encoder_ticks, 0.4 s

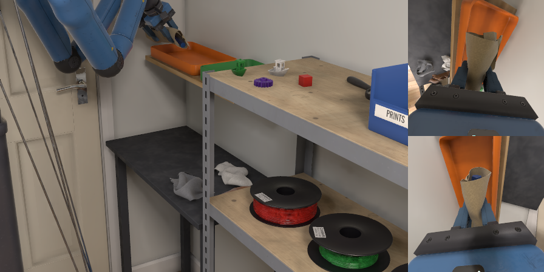R joints -41 34 99 -19 -99 -63, 586 125 480, 61 9 -79, -79 -6 -61, 25. L joints 10 18 124 17 -105 -89, 584 237 467, 61 -18 -77, 79 7 61, 36. Torso joints 843. Base. Camera -367 -1725 899, 47 81 -36, 86 -50 0
1582,2432,3180,1826,917,1326,25,2157,2251,3458,2240,857,1032,36,843,0,0,2048

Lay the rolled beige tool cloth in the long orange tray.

1585,2438,3171,1829,920,1322,19,2158,2257,3451,2242,863,1033,31,843,0,0,2048
